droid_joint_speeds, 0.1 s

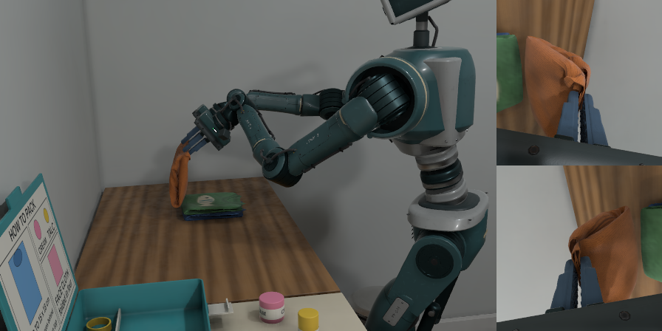R joints 72 -2 -52 40 58 -46 -100, 734 49 216, 60 51 -61, -48 -39 -79, 6. L joints 51 2 -37 76 -13 -90 -31, 668 129 214, 71 35 -61, 51 34 79, 5. Torso joints 427. Base. Camera -339 1463 579, 50 -83 -24, -86 -51 -3

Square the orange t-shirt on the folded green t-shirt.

[-0.23, 0.22, -0.07, 0.46, -0.14, -0.01, 0.22, 0.95, -0.14, -0.03, -0.07, 0.07, -0.09, 0.00, 0.10, 0.96, 0.000, 0.000, 0.000, 0.00]
